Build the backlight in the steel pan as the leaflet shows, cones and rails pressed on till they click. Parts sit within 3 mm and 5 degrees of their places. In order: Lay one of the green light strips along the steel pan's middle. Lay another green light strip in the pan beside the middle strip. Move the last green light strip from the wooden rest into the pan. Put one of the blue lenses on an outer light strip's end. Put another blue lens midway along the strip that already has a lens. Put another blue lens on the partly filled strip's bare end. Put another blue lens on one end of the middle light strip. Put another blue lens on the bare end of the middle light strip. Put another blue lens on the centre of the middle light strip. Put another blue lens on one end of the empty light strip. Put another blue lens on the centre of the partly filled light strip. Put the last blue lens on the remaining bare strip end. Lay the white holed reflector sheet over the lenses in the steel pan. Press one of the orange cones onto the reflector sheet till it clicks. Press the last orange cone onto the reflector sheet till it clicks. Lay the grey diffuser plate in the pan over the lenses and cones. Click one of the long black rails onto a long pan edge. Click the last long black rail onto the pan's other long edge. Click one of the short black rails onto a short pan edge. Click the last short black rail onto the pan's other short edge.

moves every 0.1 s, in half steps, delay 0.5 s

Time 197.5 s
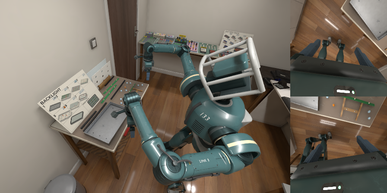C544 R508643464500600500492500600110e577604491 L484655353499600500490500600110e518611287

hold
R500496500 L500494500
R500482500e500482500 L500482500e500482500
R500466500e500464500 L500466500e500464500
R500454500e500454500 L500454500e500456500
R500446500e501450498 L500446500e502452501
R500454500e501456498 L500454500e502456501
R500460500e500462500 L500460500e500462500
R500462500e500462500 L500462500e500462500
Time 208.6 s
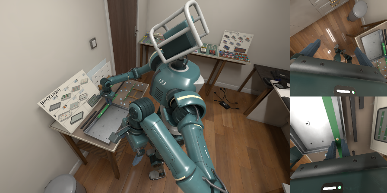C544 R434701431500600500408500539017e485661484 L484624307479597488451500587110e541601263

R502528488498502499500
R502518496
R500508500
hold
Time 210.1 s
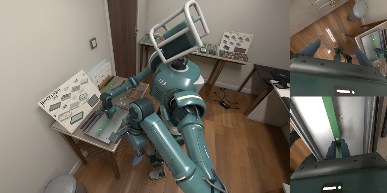C544 R438709409500600500409500541017e482666468 L484624307479597488451500587110e541601263

hold
R500502500
hold
hold
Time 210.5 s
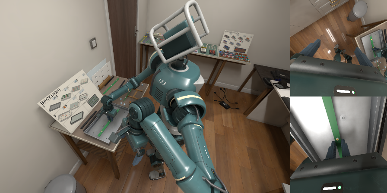C544 R439716409501600500409501541017e484667468 L484624307479597488451500587110e541601263

R500500500500500500513
hold
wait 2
R500486500
R500458500
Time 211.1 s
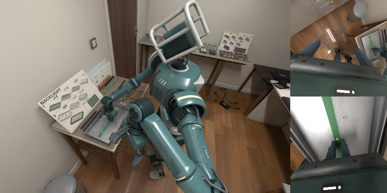C544 R439717409500600500409500541020e485667468 L484624307479597488451500587110e541601263

R498436517
R493430548
R487446579
R482474606
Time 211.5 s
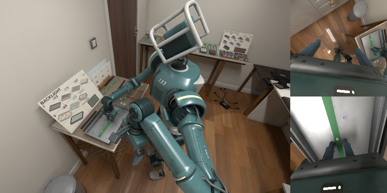C544 R439717409500600500409500541030e484667468 L484624307479597488451500587110e541601263

R483496618
R483502622
R482502624
R481500621
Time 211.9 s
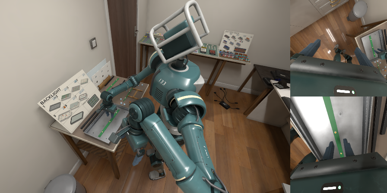C544 R438703416500600500409500541030e483664476 L484625307479597488451500587110e541601263

R481500621
R481500621
R482500624
R483500622
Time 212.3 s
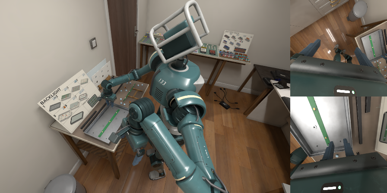C544 R435702442500600500409500541030e490659494 L484624307479597488451500587110e541601263

R482502624
R481500621
R482500619
R482500624502502501500
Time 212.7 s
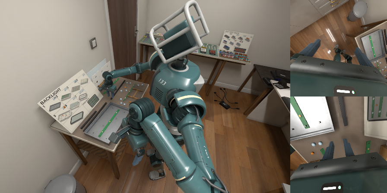C544 R431701472500600500409500541030e497651508 L484624307479597488451500587110e541601263

R483506618
R484516607
R487528579
R493540544
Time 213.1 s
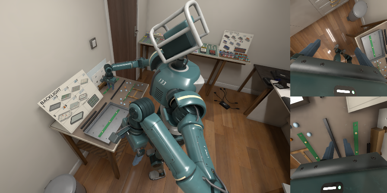C544 R428701499500600500409500541030e501644515 L484624307479597488451500587110e541601263

R497540514
R499526502
R501514498
hold
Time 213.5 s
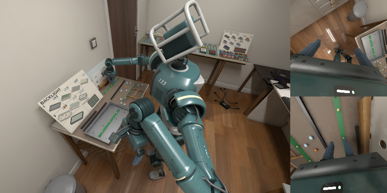C544 R425703520499600500409499542030e500641516 L484624307479597488451500587110e541601263

hold
hold
hold
hold
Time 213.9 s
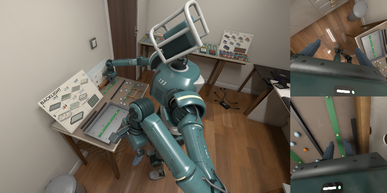C544 R425710524499600500409499542030e498643514 L484624307479597488451500587110e541601263

R498512499
R498522499
R498524499498498499500
R500522500
R498518499
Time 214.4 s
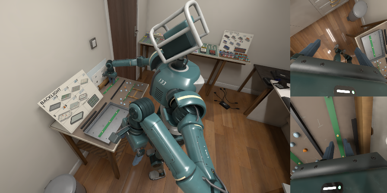C544 R425710524499600500409499542030e499643514 L484624307479597488451500587110e541601263

R500512500
hold
R500502500
hold
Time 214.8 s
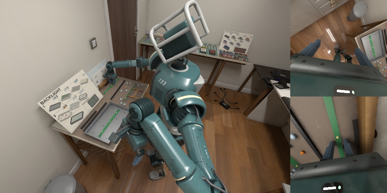C544 R424715524499600499409500541030e497645512 L484624307479597488451500587110e541601263

hold
R500500500500500500483
hold
hold
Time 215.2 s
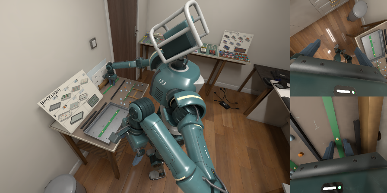C544 R424717524499600500409500541030e497646511 L484624307479597488451500587110e541601263

hold
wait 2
R500468500
R500438496
R501424469
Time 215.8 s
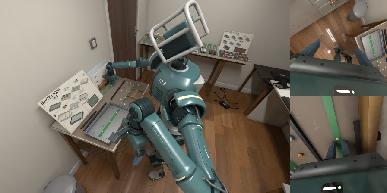C544 R424717524499600500409500541017e497646511 L484624307479597488451500587110e541601263

R503432434
R504456403
R505484380500502500500
R503500370
R505502371
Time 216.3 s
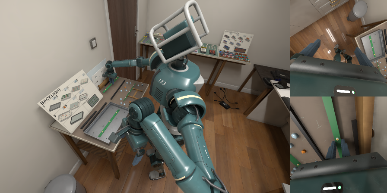C544 R424708522499600500409499541017e499642515 L484624307479597488451500587110e541601263

R504500369
R505500371
R505500371
R506500370
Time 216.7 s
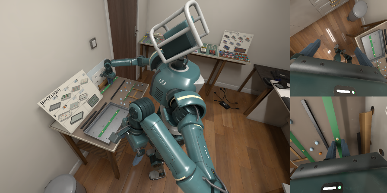C544 R425701500499600500409499541017e498645513 L484624307479597488451500587110e541601263

R505500371
R504500369
R505500371
R508500370
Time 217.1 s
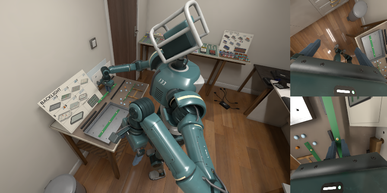C544 R425701472500600500409500542017e491653502 L484624307479597488451500587110e541601263

R507500377
R505504387
R504520420
R502534458
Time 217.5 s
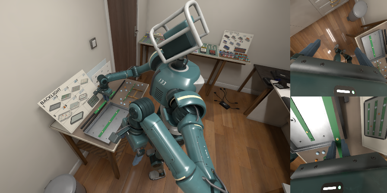C544 R426701440500600500409500541017e483658486 L484624307479597488451500587110e541601263

R500532487
R500518496
R500508500
hold
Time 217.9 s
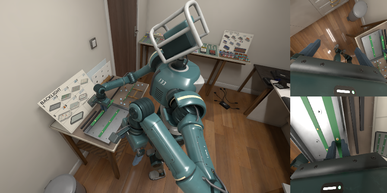C544 R426702418500600500409500541017e477660469 L484624307479597488451500587110e541601263

hold
hold
hold
R500516500
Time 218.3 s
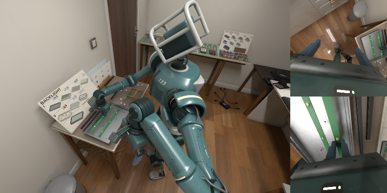C544 R426708414500600500409500542017e478662467 L484624307479597488451500587110e541601263

R500530500
R502534501
R500528500499498502500
R500522500
R500516500
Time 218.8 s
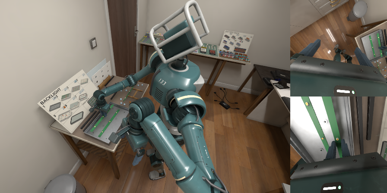C544 R426709415500600500409500542017e478662468 L484624307479597488451500587110e541601263

R500508500
hold
hold
R500500500500500500512
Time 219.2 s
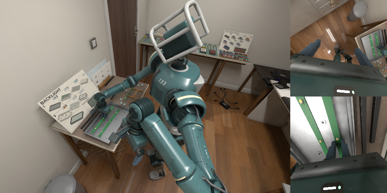C544 R426715415500600500409500541017e480663467 L484624307479597488451500587110e541601263

hold
hold
hold
R500484500
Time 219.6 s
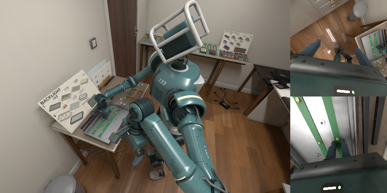C544 R426717415500600500409500541017e480664467 L484624307479597488451500587110e541601263

R499456502
R506436514500508496500
R519432537503518490500
R532450564508530481500e498482546
